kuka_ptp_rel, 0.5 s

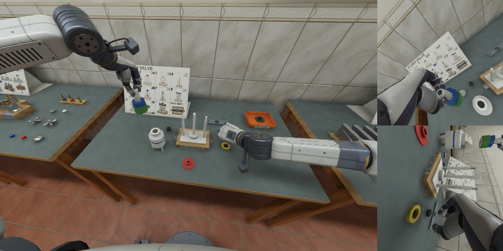R joints 86 56 -110 125 9 -44 24, 557 -163 68, 72 -25 -65, 36 93 3, 14, tips 15 26 124, 15 68 126, 7 43 74, -9 40 66, -21 39 59. L joints 129 55 -110 108 87 -70 50, 556 235 297, 0 0 -100, -100 8 0, 17, tips 15 -29 124, 24 -61 125, 6 -61 125, -10 -43 56, -22 -42 51. Torso joints 607. Base. Head 3 45. Camera 131 4 542, 71 4 -70, 6 -100 0

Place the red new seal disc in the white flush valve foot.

R: PTP_REL {A1 -6.90, A2 -11.67, A3 0.53, A4 8.20, A5 -8.27, A6 -13.33, A7 1.33}
L: PTP_REL {A1 -0.09, A2 0.07, A3 -0.07, A4 0.14, A5 -0.15, A6 0.11, A7 0.10}
L: GRIP(2.7)
SET_torso({t1 1.3})
